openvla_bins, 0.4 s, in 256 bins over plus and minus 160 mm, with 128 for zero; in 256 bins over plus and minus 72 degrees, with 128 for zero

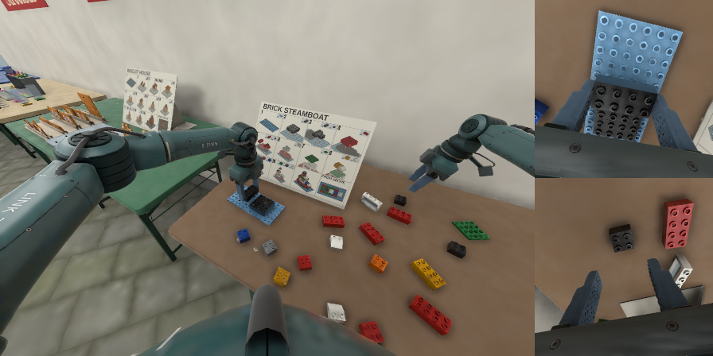R 487 16 592, -21 66 72, -54 54 -65, 53. L -63 45 620, 1 78 63, 60 -51 62, 63. Base. Head 0 40. Camera 1259, 0 -77 -64

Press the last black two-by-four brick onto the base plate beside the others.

128 128 128 128 128 128 122 125 134 136 129 128 127 121 128 128 128 128 128
